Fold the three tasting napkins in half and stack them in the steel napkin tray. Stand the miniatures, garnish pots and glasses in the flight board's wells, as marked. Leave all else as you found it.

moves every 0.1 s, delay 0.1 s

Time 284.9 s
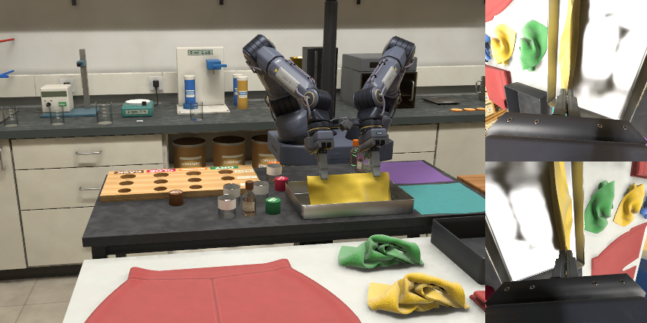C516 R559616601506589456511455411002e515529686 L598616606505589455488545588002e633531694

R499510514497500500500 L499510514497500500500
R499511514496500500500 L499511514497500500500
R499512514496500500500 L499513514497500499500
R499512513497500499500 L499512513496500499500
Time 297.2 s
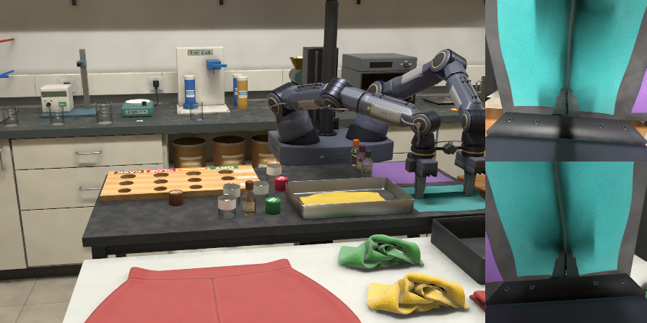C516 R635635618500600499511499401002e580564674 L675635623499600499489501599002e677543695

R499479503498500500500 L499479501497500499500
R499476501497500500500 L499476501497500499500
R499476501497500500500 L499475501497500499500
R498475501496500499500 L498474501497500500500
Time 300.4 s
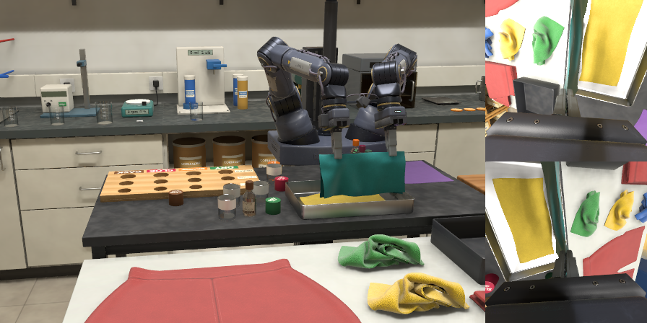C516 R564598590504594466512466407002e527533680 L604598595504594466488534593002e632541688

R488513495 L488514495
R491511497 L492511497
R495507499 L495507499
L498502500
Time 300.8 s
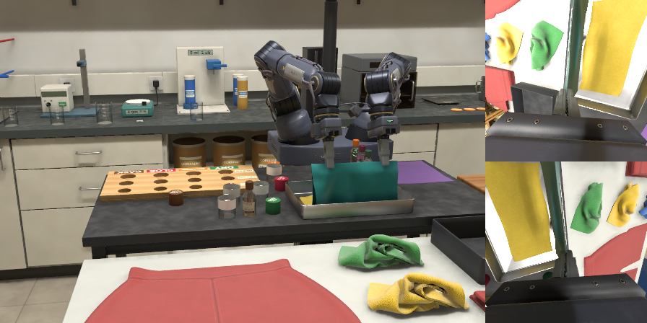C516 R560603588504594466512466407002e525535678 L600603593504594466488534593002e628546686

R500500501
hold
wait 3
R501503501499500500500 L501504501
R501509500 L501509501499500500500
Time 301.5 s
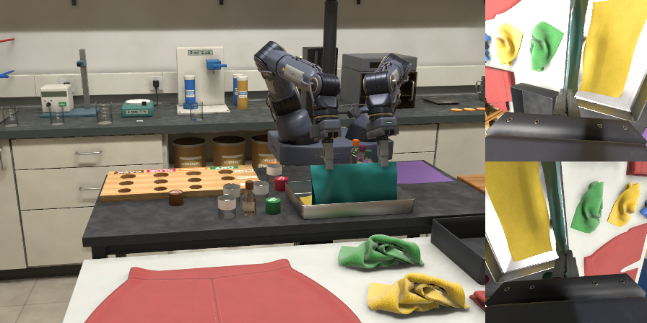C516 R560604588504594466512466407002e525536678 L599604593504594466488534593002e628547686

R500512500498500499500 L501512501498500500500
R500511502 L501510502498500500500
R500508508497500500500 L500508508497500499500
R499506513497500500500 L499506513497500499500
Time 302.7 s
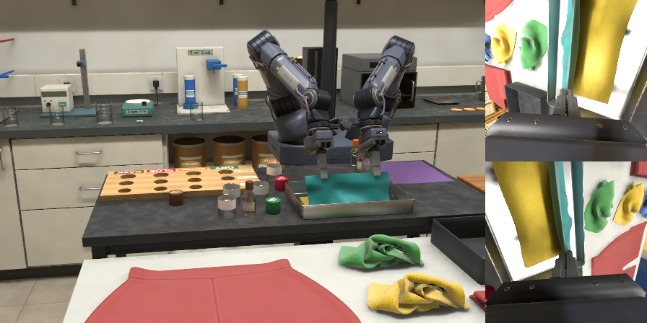C516 R558615600506589456511455411002e519527687 L598615606506589455488545589002e633531694

R499510514497499499500 L499510514497500500500
R499510514497500499500 L499511514497500499500
R498511514496500500500 L499511514497500499500
R499511513496500500500e504496502 L499511514497500500500
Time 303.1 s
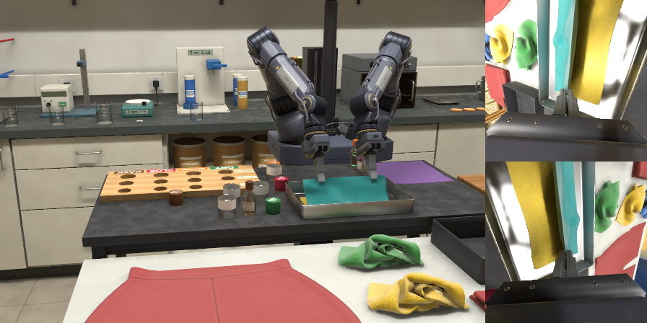C516 R557620607507587451511451414002e520523690 L597620612506587451489549586002e630527697

R500511512497500500500 L500511512497500500500
R499512512497500500500 L499511512497500500500
R499512511497500500500 L499512512497500500500
R499511510497500500500 L499512511497500499500
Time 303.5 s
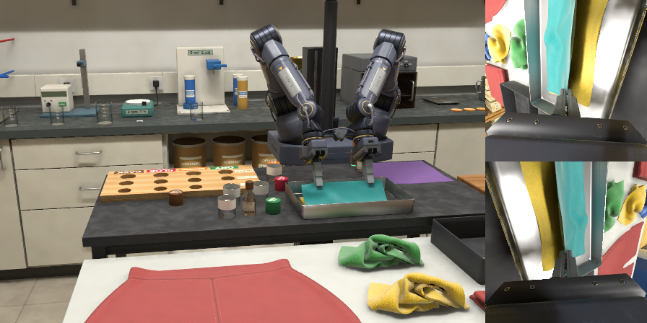C516 R557626612507584447511446416002e523521690 L596625617506585447489553584002e625526700

R499512510497500500500 L499513510497500499500
R499512510497500499500 L500512510497500500500
R500510509 L500509508498500500500
R500506506499501500500 L500505505498500500500
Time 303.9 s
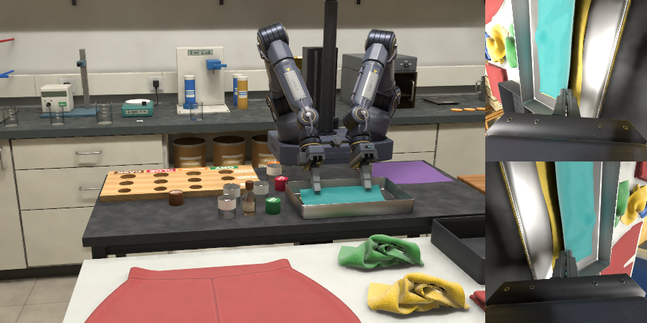C516 R556631615508582444511443419002e527521690 L596631621507583444489556582002e618526702

hold
R501500502499500500500 L501500502
hold
hold
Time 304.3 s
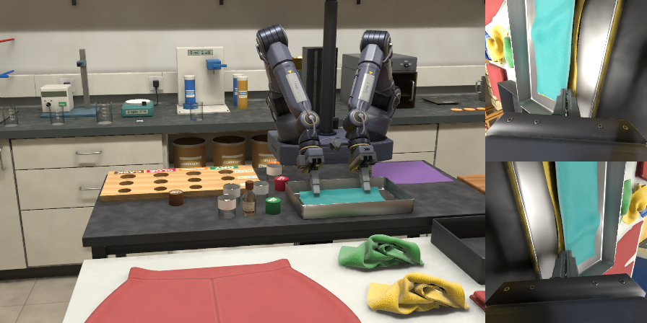C516 R556632616507582443510442419002e526522689 L596632622507582443489557581002e616526703

hold
R501499501500500500516 L501499501500500500516
hold
hold
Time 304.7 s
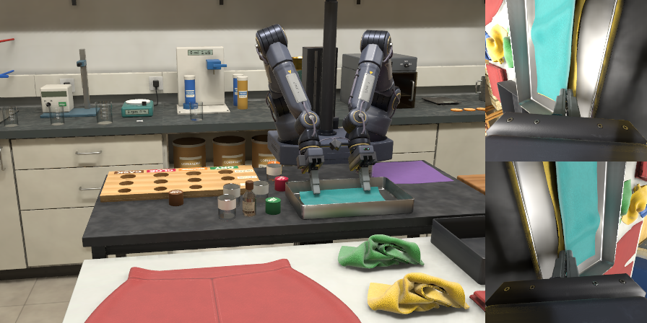C516 R556632616508582443510442419002e526522689 L596632622507582443489557581002e616526702

R500499501
hold
hold
hold
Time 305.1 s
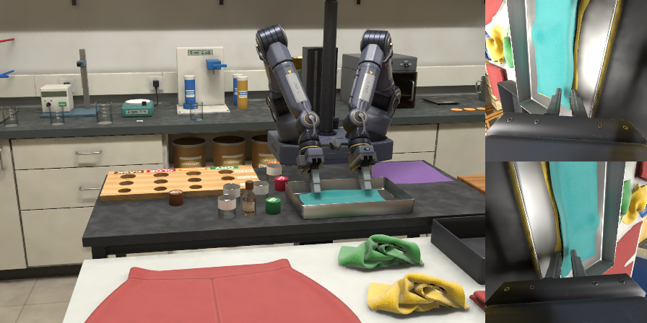C516 R556632616508582443510442419018e526522689 L596632622507582443489557581018e616526703

R501499501
R501499501500500500489 L500499502500500500489
R500497503 L500498503
R500495506500500500493 L500496505500500500493
R500493508 L500493508
R500491508500500500503 L500491509500500500509
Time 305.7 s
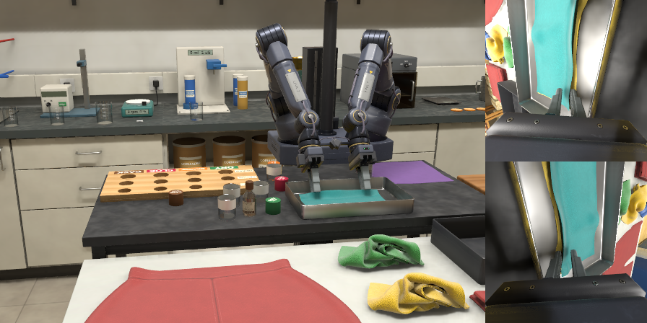C516 R556631618508582443510443419006e526520691 L596631623507582443489557581004e616524704

R500489508 L500489508
R500487508500500501519 L500487507500500500519
R500484506501500501500 L501483506501500500500
R501480505503500501524 L501480506504500501524
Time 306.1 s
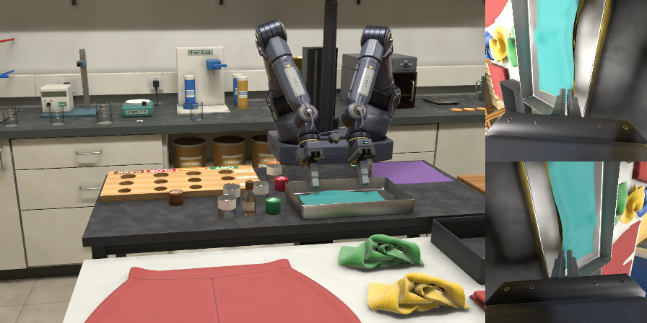C516 R556626620507582443510443419009e526516696 L595626626507582443489557581004e619521707

R502475505506500501500 L502475506507500501500
R503472506509500501500 L503472506509500501522
R502476507510500501500 L503475506509500501500
R503482506508499500500 L502482504507500501500
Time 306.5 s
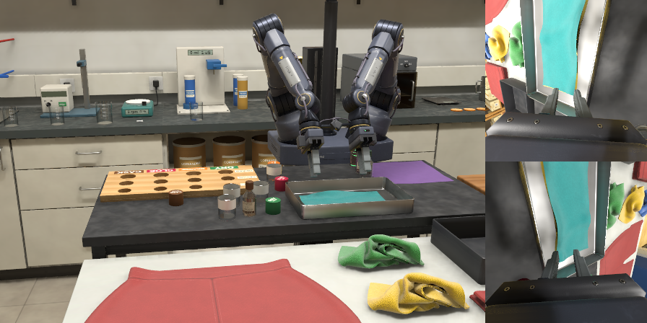C516 R556616622506587451511451413028e520513701 L596616628506588452489548587030e631517707

R502490503504499500500 L501491502
R501496501501500500503 L501496501
hold
hold
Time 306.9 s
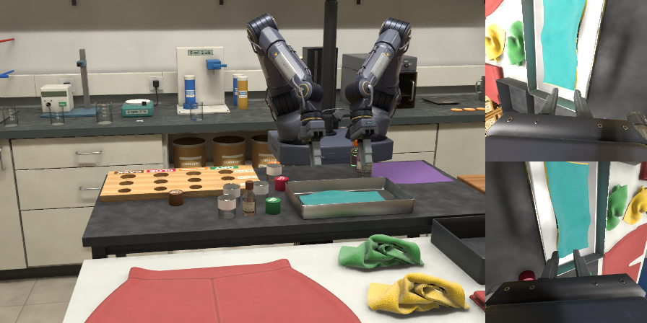C516 R557612623506590456511456411028e519513702 L596612629505590456488544589030e633517707

hold
hold
hold
R511496504502500501500 L511496504502500500503
R522492507503500501507 L522492506503500500508
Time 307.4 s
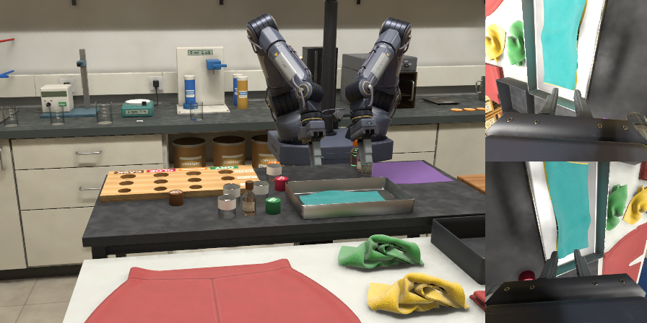C516 R558612623506590457512457411031e519513702 L598612629506590457489543589030e635516707

R532489509504500501500 L532490509504500501500
R536488511505500501512 L536489511505500501507
R540488513506500500500 L540488512506500501500
R542489514506500500516 L542489514507501501504
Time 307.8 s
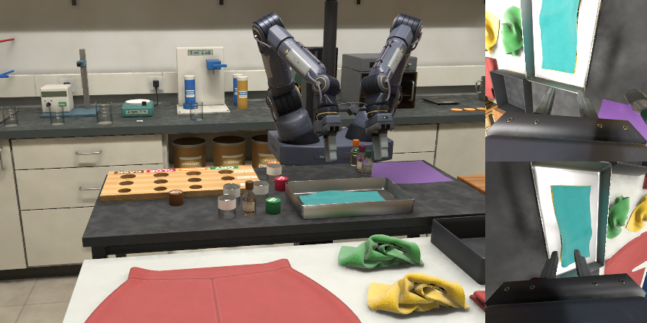C516 R573608628505593464512464408042e525513700 L612607633504593464488537592043e647513711

R544489516506500501500 L544489516507500501500
R545490517507500501503 L545490517507500501503
R542491518507500501500 L543492517507500501500
R541493518507500501500 L540494518507500501500
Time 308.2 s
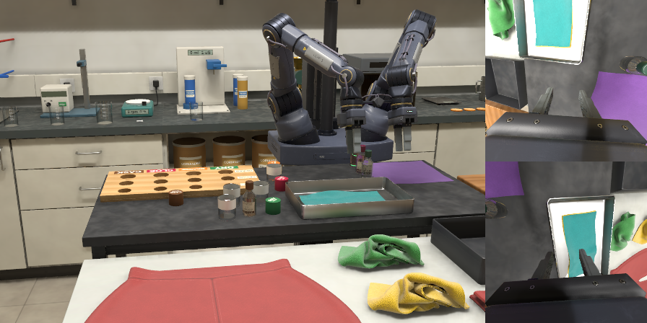C516 R591604634503596473512473404050e535514696 L631604640503596473488527596050e660510718

R537496519506501501500 L537496519506500500500
R534499521505500500500e519507491 L534498521506500500500
R533501527505500500500 L533501526506500500500
R532503533506500501500 L533503533506500501500
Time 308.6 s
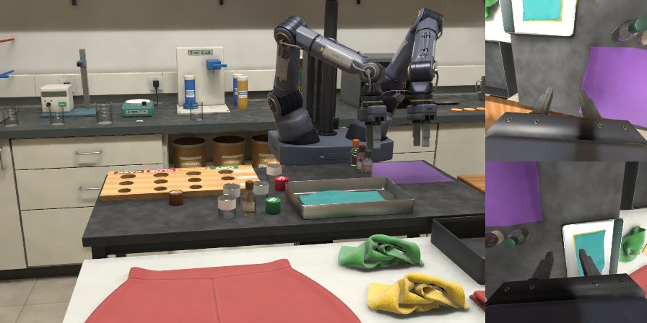C516 R607603644502598482512482402050e544516693 L647603649502598482488518598050e668509725

R533504540506500501500 L533504539506501501500
R531506544506501500500 L531506543506501500500
R527508545506501500500 L527508545506500500500
R523510545506500500500 L523509545506500501500
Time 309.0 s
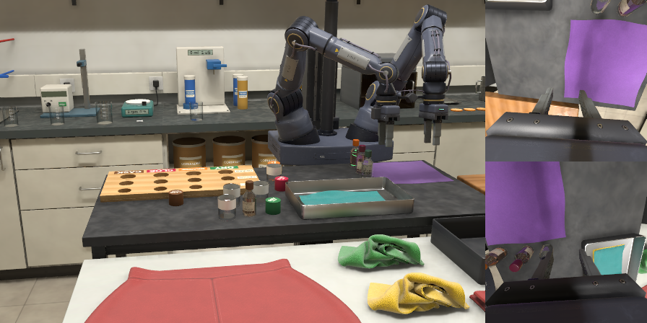C516 R620606661501600491511491401050e553516694 L660606666501600491489509599050e673506737

R517511541505500501500 L517510540505500500500
R510512535504500500500 L511512535504500500500
R505518530503500500500 L505519530504500500500
R501525525502500500500 L500526525503500500500
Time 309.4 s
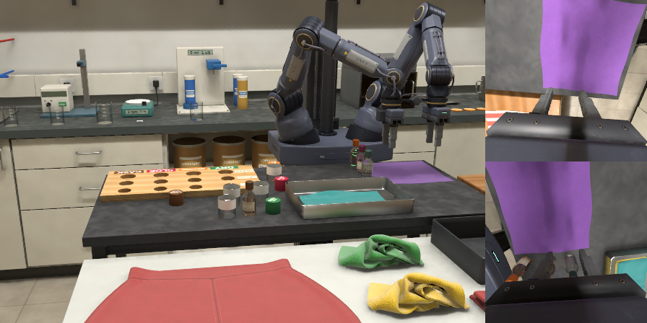C516 R626612677500600497511497401050e558517695 L666612682500600497489503599050e675505744

R499533521502500500500 L499533521502500500500
R498538518502500500500 L499537519502500500500
R498534513502500500500 L499533514
R499526507 L499526508
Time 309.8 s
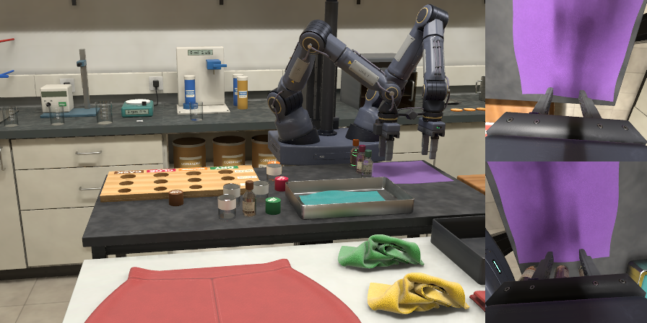C516 R626625684500600499511499401050e563519693 L666625689500600500489500599050e676506740

R499519504 L498519504500500500500
R499517503 L498517502
R499514501 L499514501
R499512501 L499511501
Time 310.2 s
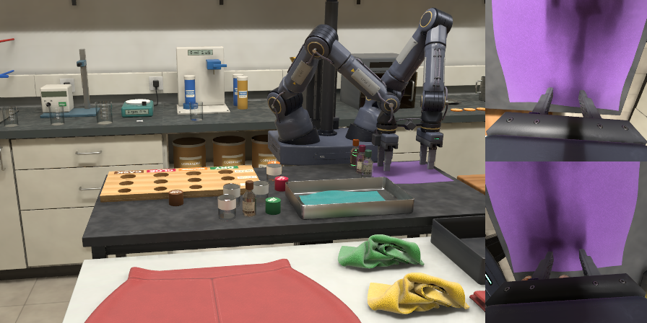C516 R626634685500600500511500401050e567523691 L666634690500600500489500599050e677509732

R499508501 L499507501
R499504501 L499504501
R499502501 L499502501
hold
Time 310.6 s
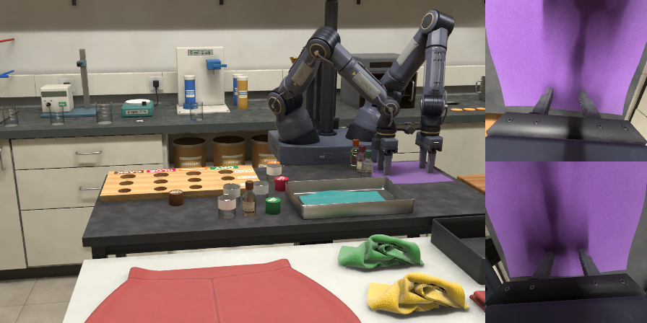C516 R626637685500600500511500401050e569525690 L666637690500600500489500599050e677511729

hold
R499502501500500500490 L499502501500500500490
R499502501500500500490 L499502501500500500490
R499502501500500500490 L499502501500500500490
hold
R499502500500500500503 L500502501500500500503
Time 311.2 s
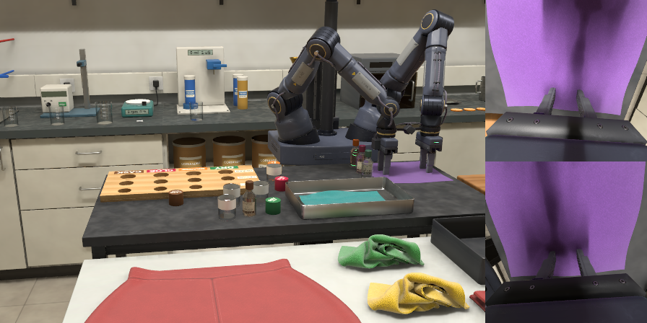C516 R626637685500600500511500401040e569525690 L666637690500600500489500599040e677511729

hold
R499502501500500500496 L500502501500500500492
hold
hold
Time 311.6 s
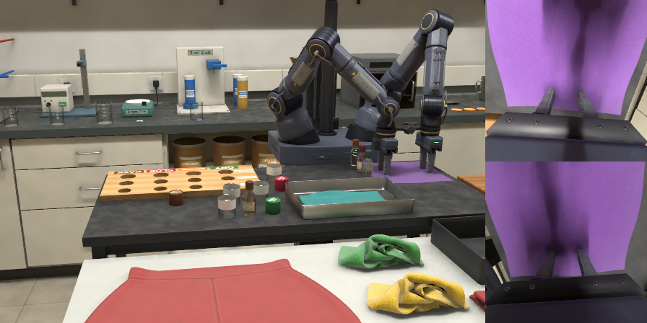C516 R626637685500600500511500401043e569525690 L666637690500600500489500599043e677511729

R499502501500500500492
hold
hold
R499502500500500500494 L499502501500500500494
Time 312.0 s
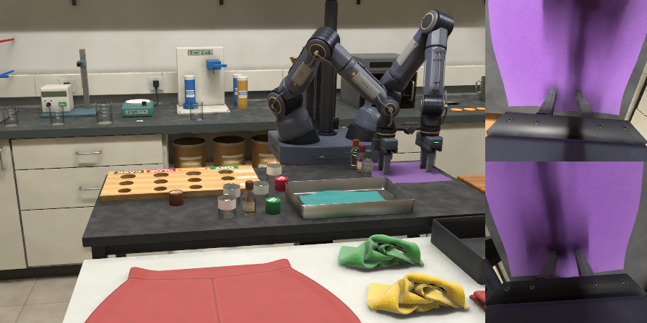C516 R626637685500600500511500401035e569525690 L666637690500600500489500599035e677511729

hold
hold
hold
R498502501500500500494 L499502501500500500493
hold
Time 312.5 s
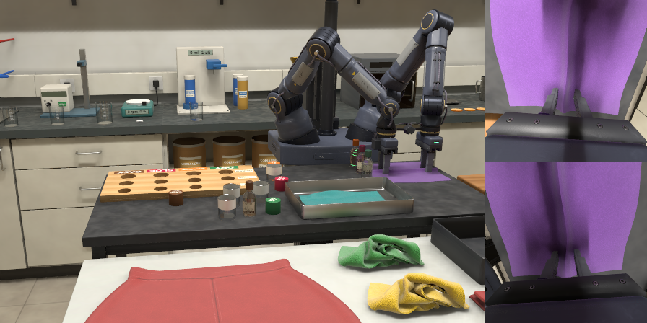C516 R626637685500600500511500401024e569525690 L666637690500600500489500599024e677511729

hold
hold
R499502501500500501493 L500502501500500500493
hold
hold
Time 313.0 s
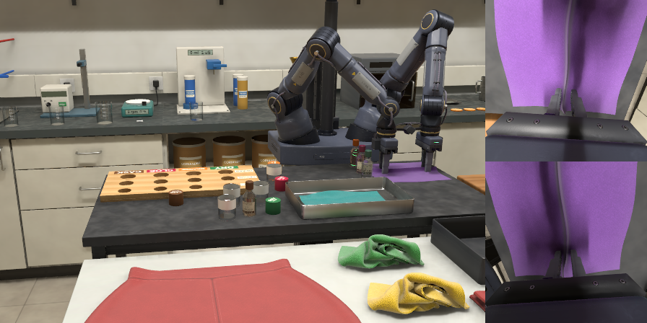C516 R626637685500600500511500401018e569525690 L666637690500600500489500599018e677511729

hold
R499502500500499500494 L499502501500500500494
hold
R498502501500500500500
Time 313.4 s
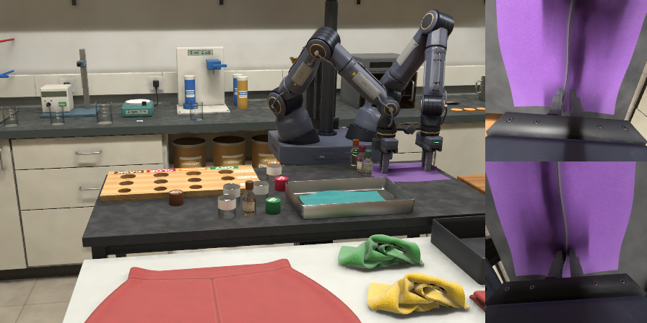C516 R626637685500600500512500401012e569525690 L666637690500600500489500599012e677511729

hold
R499502501500500500495 L500502501500500500495
hold
R499502500500500500503 L500502501500499500503
hold
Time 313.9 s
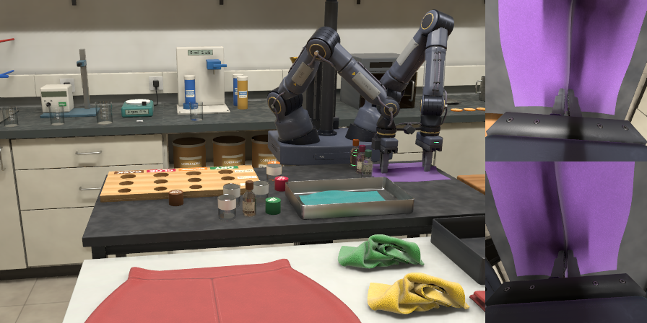C516 R626637685500600500512500401005e569525690 L666637690500600499489501599005e677511729

R498502501500500500495 L499502501500500500495
hold
hold
R499502500
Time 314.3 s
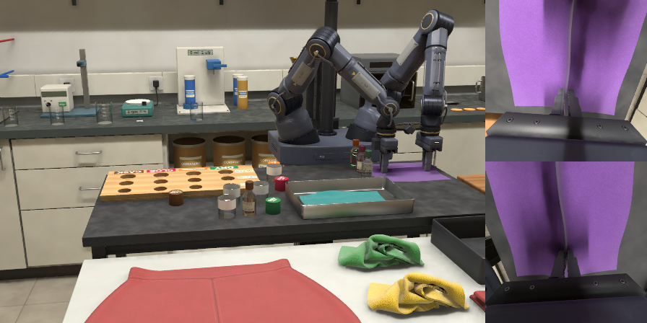C516 R626637685500600500511500401002e569525690 L666637690500600499489501599006e677511729

hold
hold
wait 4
R499497500 L500497502
R499491500 L499491502
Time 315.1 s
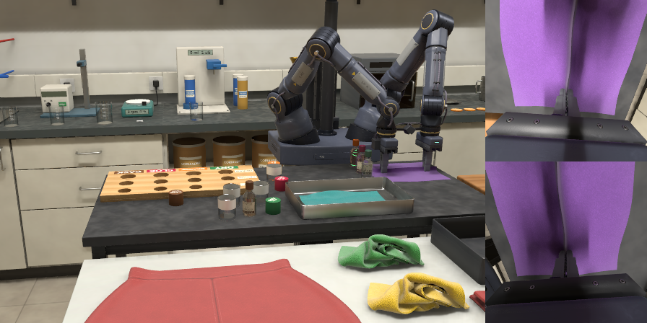C516 R626636685500600500511500401002e568525690 L666636690500600499489500599002e677511729

R499484501 L499484501
R499479502 L499479501
R499477502 L500477501
R500476501 L500476501
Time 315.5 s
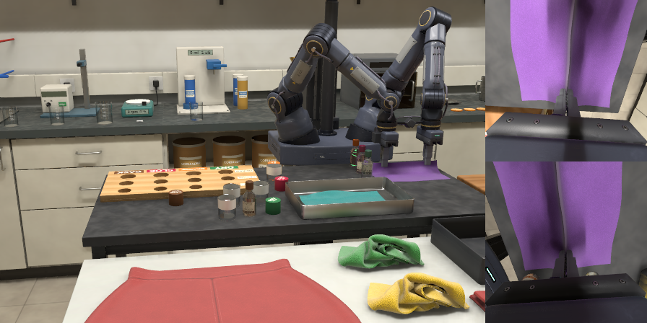C516 R626628685500600500512500401002e565521692 L666629690500600499489501599002e676508737

R501474500e490493504 L500474500
R501471499499500500500e489492505 L500472500
R501470499 L501470499499500500500
R502469498498500500500 L503468498
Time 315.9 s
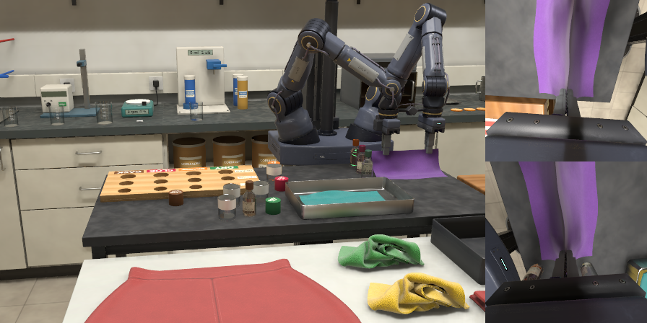C516 R627617685500600499511499401002e560517695 L666617690500600499489501599002e675504747

R503470497498500500500 L503469497498500500500
R502472496498500500500 L502472495
R501476492498500500500 L501476492498500499500
R501479486497500500500 L501479486497500499500
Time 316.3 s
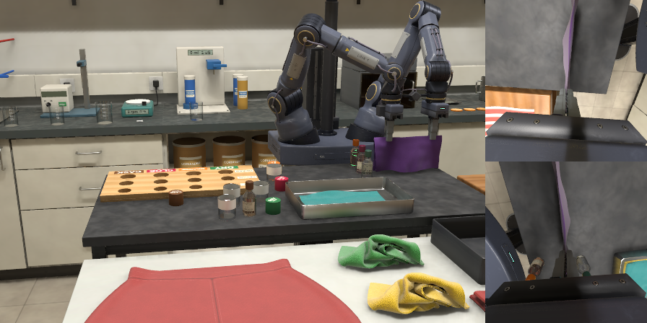C516 R628605682500600496512496401002e558514698 L668605687500600496489504599002e673502754

R501481477496500499500 L501482477496500499500
R502482468496500499500 L502482468496500500500
R502484461496500500500 L502483462496500500500
R502485457495500500500 L502485458495500499500
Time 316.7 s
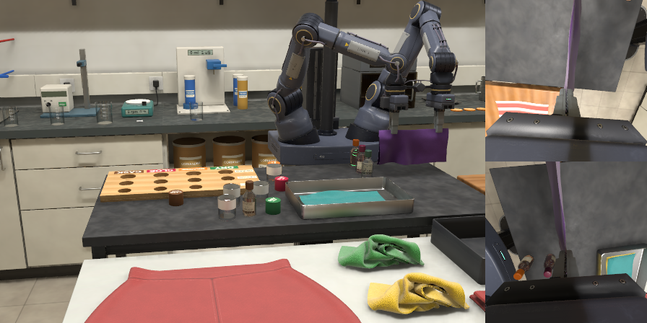C516 R629597669501600491512491401002e557515697 L669597674500600491489509599002e674503749

R502486455494500499500 L502487456495500499500
R501490456495500499500 L501489456494499499500
R500493459495500499500 L500492459495499499500
R498496463495500499500 L498496463495500499500
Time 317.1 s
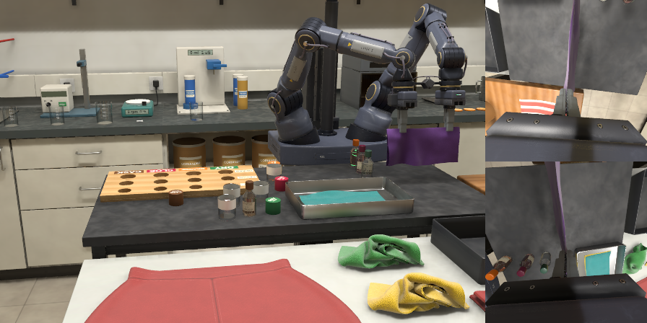C516 R630593650502599484512484402002e560518693 L670593655502599484488516598002e674506738

R492497466495499499500 L492498466495500499500
R486499466495499500500 L486498466495500499500
R479498464495500499500 L479498465495500500500
R475499465496500499500 L475499466496500500500
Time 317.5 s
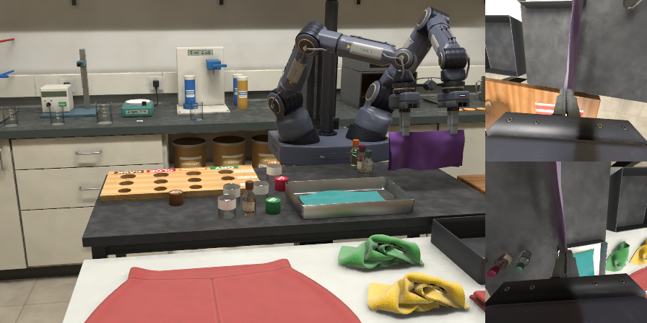C516 R625592635503597478512478403002e558521690 L665592640502598478488522597002e673510727

R470498466496500499500 L470499466496499499500
R469498468496500500500 L468498468496499499500
R467498468496500500500 L467498470496500499500
R467499471497500500500 L467499472496500500500
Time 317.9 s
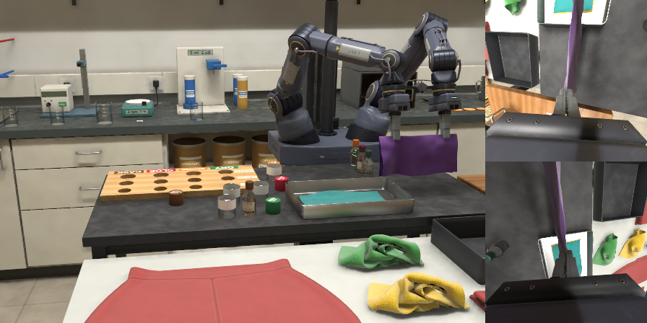C516 R612592620503596473512473405002e552522687 L652592626504596473488527596002e666514716

R468499474497500499500e481506492 L467499473497500500500
R468499476497500499500 L468499475497500500500
R466500477 L467499477497500500500
R464499478498500500500 L464499478497500500500
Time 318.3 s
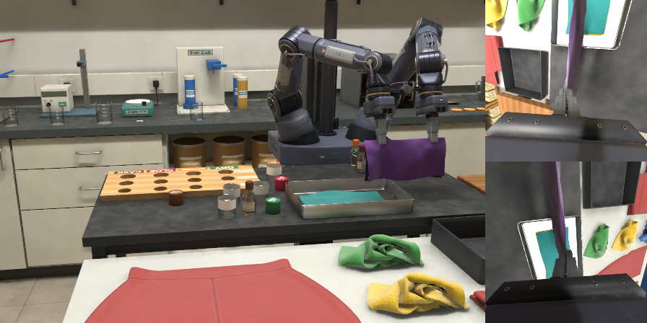C516 R598592609504595470512469406002e543524685 L638592615504595470488530594002e658519706

R462500478497500500500 L462500479
R463500480 L463501480498500500500
R464501481498500500500 L464501481498500500500
R465501482 L464501482498500500500
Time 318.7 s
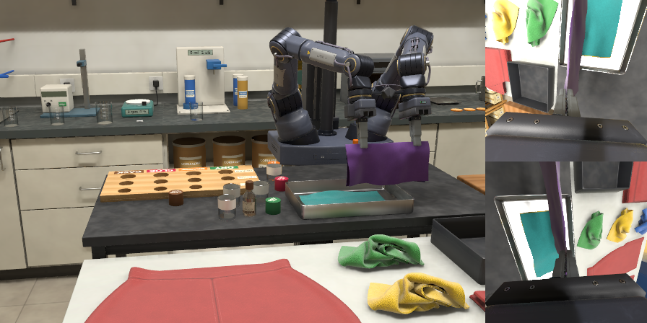C516 R582592600504594467512467407002e536526684 L622593605504595468488532594002e647526697

R468501484499500500500 L468501485498500499500
R473501487 L473501487
R478504489499500500500 L477503489
R481506490 L480506490
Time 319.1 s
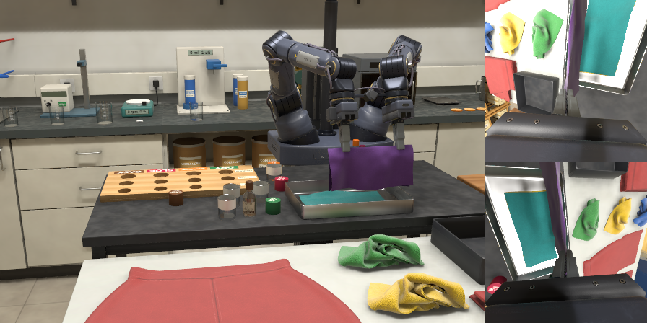C516 R570594593505594466512466407002e531528682 L609594599505594467488534593002e636534692

R483510491 L483510491
R484512492 L485513492
R485514493 L486515493
R488515495 L488515495
